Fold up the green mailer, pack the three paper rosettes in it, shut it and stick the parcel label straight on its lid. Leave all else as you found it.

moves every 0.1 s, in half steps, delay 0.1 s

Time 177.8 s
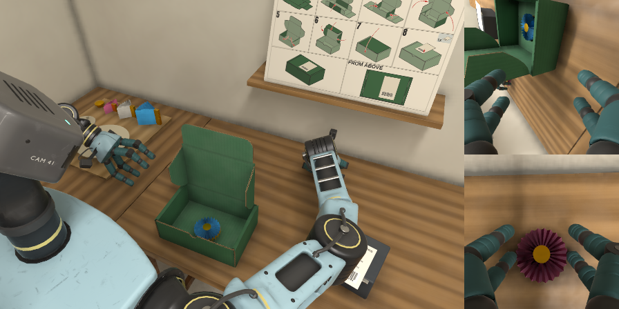C541 R565681438528579554589500454059t518462631i519538631m481539631r481461631e539628332 L433655413576561480440579515079t519548631i519452631m481452632r481548631e327612383

R462412422498500501500r500503500
R449418404488500508500
R442434389476498512500m500497499
R434452380468496515500
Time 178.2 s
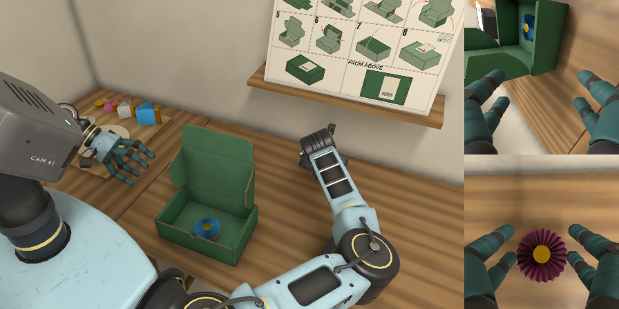C541 R559668427528580554589500454059t518462631i519538631m481539631r481461631e548624320 L433655413576561480440579515079t519548631i519452631m481452632r481548631e327612383

R432462374463496516500
R429466371462496517500
R429468368460498518500m500498500
R429470368462496520500
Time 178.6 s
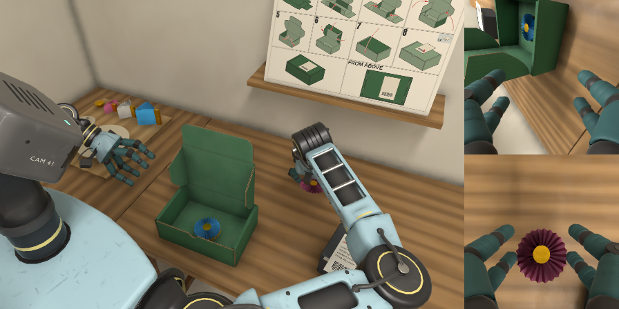C541 R548661406520590539590499456059t518462631i519538631m481538630r481461631e553619310 L433655413576561480440579515079t519548631i519452631m481452632r481548631e327612383

R431472367462496520500e513478454
R435476366465496517500r500503500
R437478365468498515500m500498501
R431484370470498515500
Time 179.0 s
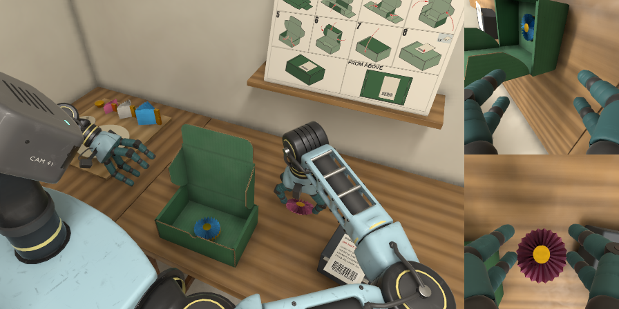C541 R536656384510597520590500457059t518462631i519538631m481538631r481461631e556616302 L433655413576561480440579515079t519548631i519452631m481452632r481548631e327612383

R421486380472498513500
R403492402476498512500
R384496429479498510500
R371504469
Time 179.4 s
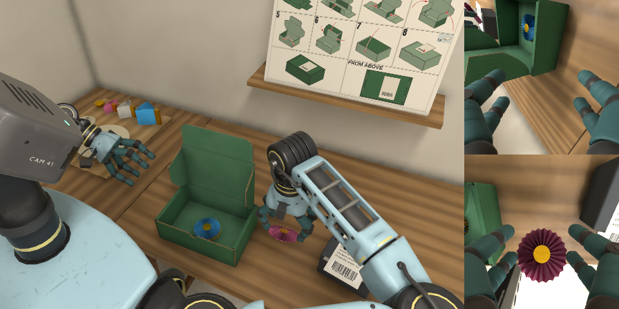C541 R523654364503600506591500458059t518462631i519538631m481538631r481462631e557615295 L433655413576561480440579515079t519548631i519452631m481452632r481548631e327612383

R365506505e479502605
R363510533r500502499e465498628
R364510548
R378510554509500498500m500498499
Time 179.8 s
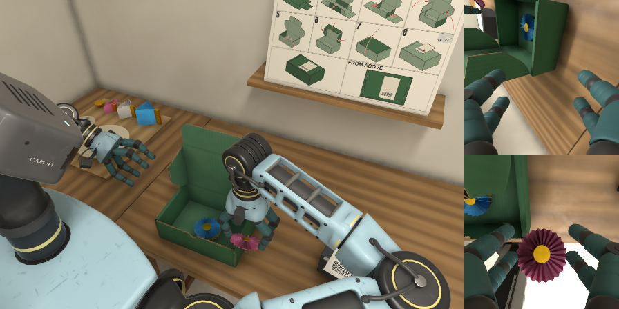C541 R501655362501600500591499459059t518462631i519538631m481538632r481462631e554615309 L433655413576562480440579515079t519548631i519452631m481452632r481548631e327612383

R400508559520500493500
R433508560536500487500r500502500
R457506560548498482500 L500498497
R471506562556498479500
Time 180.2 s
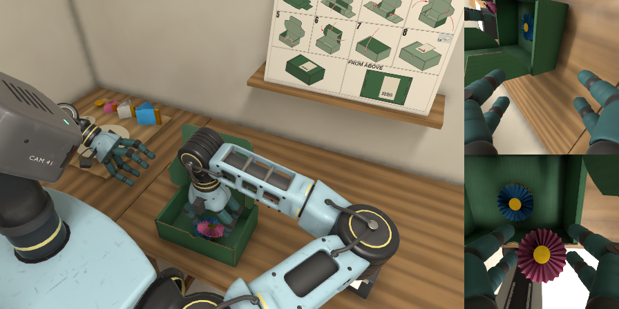C541 R484657372505599509591499459059t518462631i519538631m481538631r481462630e545614327 L433655413576561480440579515079t519548631i519452631m481452632r481548631e327612383

R477506559557498477500
R480504551548500480500r500502501
R486502539539500485500
R493500522
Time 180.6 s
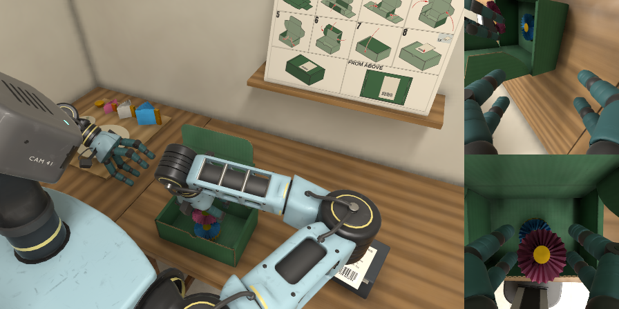C541 R480658383517591537591499459059t518462631i519538631m481538631r481462631e541613333 L433655413576561480440579515079t519548631i519452631m481452632r481548631e327612383

R498500510m500499500
Rr500501500
Rm500499501
hold
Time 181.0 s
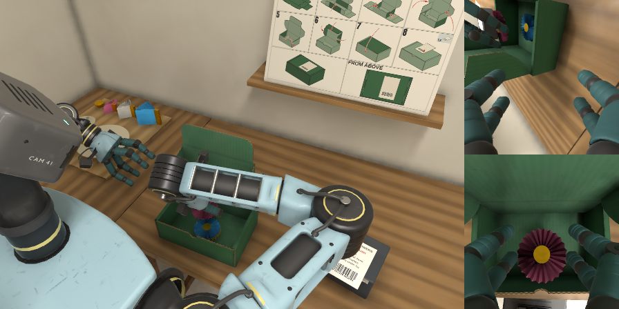C541 R479658386521586546591500459059t518462631i519538631m481538631r481462631e539612335 L433655413576561480440579515079t519548631i519452631m481452632r481548631e327612383

hold
R500506497
R502516499
R502530499502500499500
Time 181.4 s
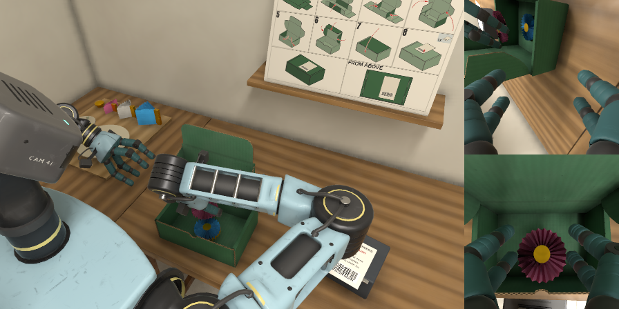C541 R479658387521586546591500459059t518462631i519538631m481538632r481462631e539612335 L433655413576561480440579515079t519548631i519452631m481452632r481548631e327612383

R503544500r500501499
R501554502
R503558500m500499499
R503554500
